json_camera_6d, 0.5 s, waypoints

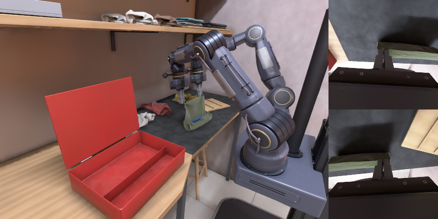R 217 -94 1125, 15 96 23, 65 -27 71, 3. L 93 -44 986, 14 96 24, 65 -27 71, 3. Base. Camera 471, 2 -93 -38
{"right": {"position": [0.217, -0.094, 1.125], "rotation": [-0.749, -0.048, 0.661, 0.647, -0.272, 0.712], "gripper": 0.003}, "left": {"position": [0.093, -0.044, 0.986], "rotation": [-0.750, -0.052, 0.660, 0.647, -0.271, 0.713], "gripper": 0.003}, "base": [0.000, 0.000, 0.000]}

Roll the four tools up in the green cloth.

{"right": {"position": [0.265, -0.084, 1.085], "rotation": [-0.754, -0.364, 0.547, 0.648, -0.273, 0.711], "gripper": 0.006}, "left": {"position": [0.141, -0.035, 0.945], "rotation": [-0.756, -0.363, 0.546, 0.646, -0.273, 0.713], "gripper": 0.006}, "base": [0.000, 0.000, 0.000]}
